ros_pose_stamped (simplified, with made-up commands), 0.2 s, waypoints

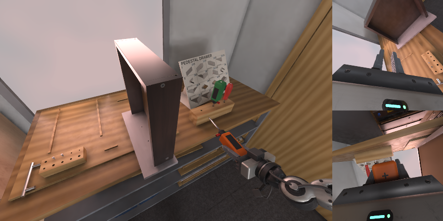R 378 -294 99, 89 23 -39, -25 97 0, 42. L 440 405 413, 48 -76 -44, -49 18 -85, 22. Base. Camera 124 -9 539, 75 -8 -66, -10 -99 0
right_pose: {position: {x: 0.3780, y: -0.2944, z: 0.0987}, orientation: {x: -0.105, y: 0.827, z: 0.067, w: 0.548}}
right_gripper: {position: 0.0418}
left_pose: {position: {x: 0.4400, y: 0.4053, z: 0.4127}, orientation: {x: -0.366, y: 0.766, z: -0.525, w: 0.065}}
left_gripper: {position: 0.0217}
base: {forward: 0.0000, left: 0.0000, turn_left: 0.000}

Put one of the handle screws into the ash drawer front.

right_pose: {position: {x: 0.3785, y: -0.2936, z: 0.0992}, orientation: {x: -0.105, y: 0.826, z: 0.068, w: 0.549}}
right_gripper: {position: 0.0319}
left_pose: {position: {x: 0.4338, y: 0.4100, z: 0.3753}, orientation: {x: -0.395, y: 0.669, z: -0.619, w: 0.116}}
